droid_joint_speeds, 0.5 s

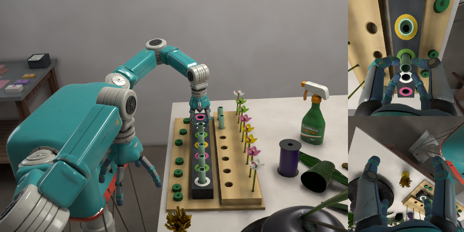R joints 95 81 -48 130 129 -105 -11, 270 -261 310, 0 0 -100, 0 100 0, 126, tips 0 -73 123, 72 0 123, 0 72 123, -72 0 123. L joints 59 92 -56 126 -83 84 -77, 349 373 118, 0 -1 -100, -59 -81 1, 38, tips 0 26 123, 26 0 123, 0 -26 123, -26 0 123. Torso joints 607. Base. Camera 562 -931 869, -21 85 -47, 98 20 -7

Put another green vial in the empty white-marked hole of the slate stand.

[0.00, 0.00, 0.00, 0.00, 0.00, 0.00, 0.00, 0.00, 0.000, 0.000, 0.000, 0.000, 0.000, 0.000, 0.000, 0.000, 0.000, 0.000, 0.000, 0.000, 0.11, -0.04, -0.05, -0.63, 0.06, 0.13, -0.56, 0.68, 0.000, 0.000, 0.000, 0.000, 0.000, 0.000, 0.000, 0.000, 0.000, 0.000, 0.000, 0.000, 0.001, 0.000, 0.000, 0.000]
